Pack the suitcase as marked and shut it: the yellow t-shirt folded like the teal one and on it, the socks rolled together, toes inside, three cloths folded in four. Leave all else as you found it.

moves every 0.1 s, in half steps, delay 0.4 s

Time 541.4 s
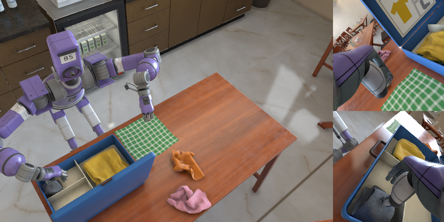C549 R372850433493600494579509561045t515517624i521577625m504576625r487577622e298807458 L482814502503600491471509595000t521456580i517452625m506457574r490460566e489789600

R509466506490500513500
R503482503495500507500e510486496
R502494501
hold
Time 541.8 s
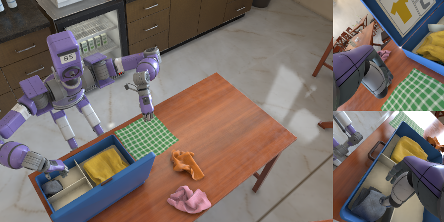C549 R374841434480597484577525559045t515517624i521577625m504576625r487577622e302805456 L482814502503600491471509595000t521456580i517452625m506457574r490460566e489789600

hold
hold
hold
Lt500499508i499491502m500500504r500500501
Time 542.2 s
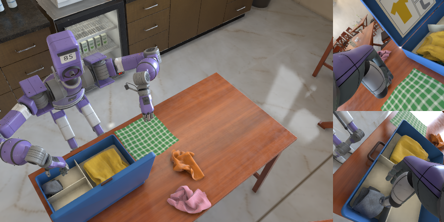C549 R374837434476595481576531558045t515517624i521577625m504576625r487577622e305802455 L482814502503600491471509595000t521456580i517452625m506457574r490460566e489789600

Lt498507527i499473504m499497520r500501513
Lt496530542i501454502m498476542r499493537
Lt495554534i504450498m498445545r497456553
Lt496549517i501463495m499447530r498439542
Lt498529502i503481496m500463510r499447519
Lt499510498i502490497m500481500r500475502
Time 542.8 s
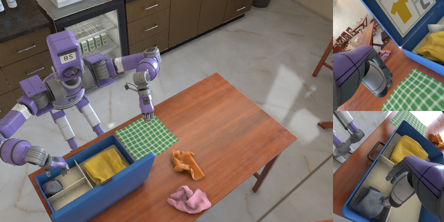C549 R374837434476595481576531558045t515517624i521577625m504576625r487577622e305802455 L482814502503600491471509595000t520458597i516440628m505457586r490461574e489789600

Lt500504499r500486498
hold
Lt500502500
Rt500501500i500499500m500498500r500499500 Lt500497501i500499500m500502500r500500499
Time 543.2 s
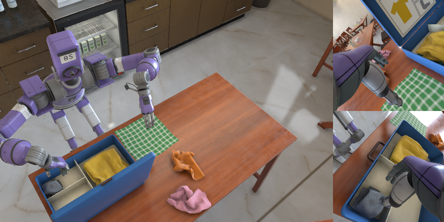C549 R374837434476595481576531558045t515517624i521577625m504576625r487577622e305802455 L482814502503600491471509595095t515509623i520399626m504399626r488402623e489789600

R503496503501506498500t500505500i500495500m500495500r500495500 L494502500t500487501i500505500m500508500r500507500
R510490508501514496500m500495500 L488506497502498501500t500484501i500510500m500513500r500512500
R514484514503520493500t500505500i500495500m500495500r500495500 L480510496t500486501i500511500m500513501r500512500
R517482518506526490500t500504500i500495500m500495500r500495500 L474514496502496501500t500488500i500510499m500513500r500512500
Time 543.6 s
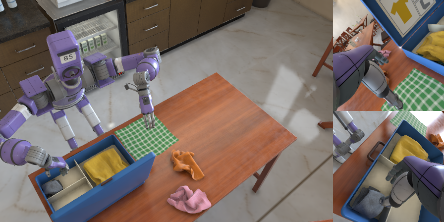C549 R374837434476595481576531558045t515517624i521577625m504576625r487577622e305802455 L482814502503600491471509595096t515512623i521398625m504393625r488394622e489789600

R520482519506530490500t500504500i500495500m500496500r500495500 L472516495502496501500t500487500i500511500m500512500r500512500
R520482519504532489500t500504500 L472516495502496501500t500489500i500512500m500512500r500512500
R520486521504532489500t500502500 L474514496504496501500t500489500i501513500m500512500r500512500
R521490522505530487500t500499500 L475514498504496501500t500491500i501512500m500512500r500512500
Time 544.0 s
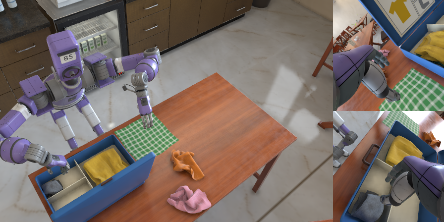C549 R376835437478596486583526549034t515522624i521571625m504571625r487572622e304802455 L479815502503600492469508595073t515496625i521408626m504407625r488406622e489789599

R523496522504530489500t500501500i500499500m500499500 L475516498502496501500t500491500i500512500m500512500r500512500
R523498522501532492500 L477518499502496501500t500492500i500505500m500505500r500507500
R523500524499532493500 L478518500t500498500i500505500m500505500r500505500
R524500525498532495500 L476518501502498501500i500501500m500501500r500503500
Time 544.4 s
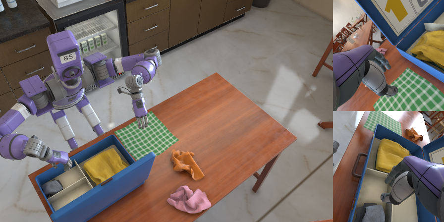C549 R382831442485599495595516526027t515526624i521567625m504567625r487567622e300802457 L472819501502600495466506594041t515481625i521425625m504424625r488423622e489788596

R524500525500534496500i500501500e497490501 L476518501502496501500t500497499i500504499m500503499
R524502525500534494500 L478516500t500498500i500501500m500502500
R526502526499534493500 L478518502502498501500t500496500i500502500m500501500
R526502526498532495500 L478518502502496501500t500501500i500499500
